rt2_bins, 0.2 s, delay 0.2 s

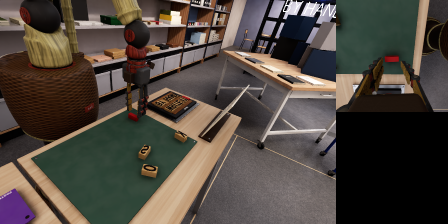R 475 -44 46, 0 0 -100, -97 23 0, 51. Base. Camera 745 -567 411, -21 82 -53, 94 32 12

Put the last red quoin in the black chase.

0 128 128 127 128 128 128 181 128 128 128
